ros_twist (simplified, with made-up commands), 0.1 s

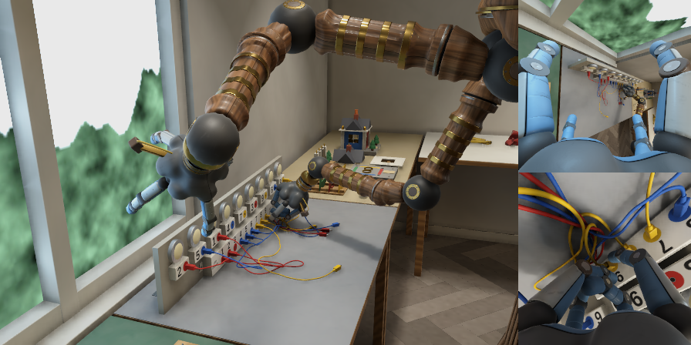R 819 -373 34, 64 0 -77, 77 0 64, 0, tips 0 18 152, 22 0 179, 0 -24 110, -22 0 179. L 704 455 439, 61 -61 -51, 56 -13 82, 195, tips 0 110 179, 110 0 179, 0 -110 179, -110 0 179. Base. Camera 186 1275 747, 37 -88 -29, -93 -38 -3

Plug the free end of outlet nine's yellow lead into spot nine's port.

right_twist: {linear: {x: -0.068, y: 0.000, z: 0.089}, angular: {x: -0.01, y: 0.01, z: -0.04}}
right_gripper: {position: 0.000}
right_thumb: {thumb_x: 0.000, thumb_y: 0.000, thumb_z: 0.000}
right_index: {index_x: 0.000, index_y: 0.000, index_z: 0.000}
right_middle: {middle_x: 0.000, middle_y: 0.000, middle_z: 0.000}
right_ring: {ring_x: 0.000, ring_y: 0.000, ring_z: 0.000}
left_twist: {linear: {x: 0.003, y: -0.001, z: -0.001}, angular: {x: 0.00, y: 0.00, z: 0.00}}
left_gripper: {position: 0.195}
left_thumb: {thumb_x: 0.000, thumb_y: 0.000, thumb_z: 0.000}
left_index: {index_x: 0.000, index_y: 0.000, index_z: 0.000}
left_middle: {middle_x: 0.000, middle_y: 0.000, middle_z: 0.000}
left_ring: {ring_x: 0.000, ring_y: 0.000, ring_z: 0.000}
cmd_vel: {linear: {x: 0.000, y: 0.000}, angular: {z: 0.00}}
